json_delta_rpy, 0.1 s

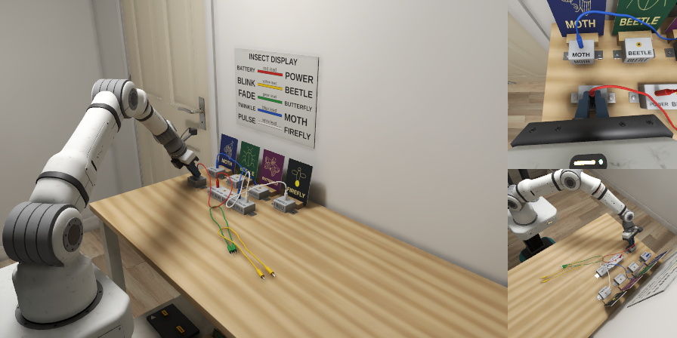R 723 410 869, 54 -1 -84, -1 -100 0, 9. Base. Camera -136 -766 1465, 65 66 -37, 71 -71 -1

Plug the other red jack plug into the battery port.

{"arm": {"position": {"x": 0.8, "y": 0.1, "z": 0.1}, "grip": 0.21}}
